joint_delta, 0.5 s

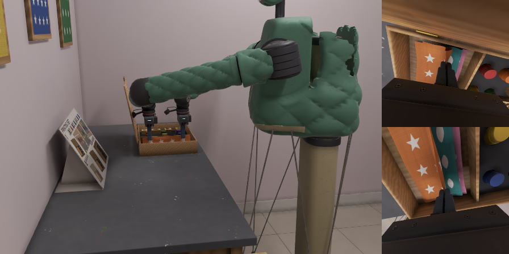R joints 60 73 -88 131 65 -76 48, 511 -350 68, 0 -1 -100, 24 -97 1, 2. L joints 78 -3 -101 79 -101 78 -82, 687 -304 67, 0 1 -100, 24 -97 -1, 2. Torso joints 747. Base. Camera 280 1697 635, 9 -97 -24, -100 -9 -1

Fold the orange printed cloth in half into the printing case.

R499506480478491526482499 L486478493463494488489498 B500500500
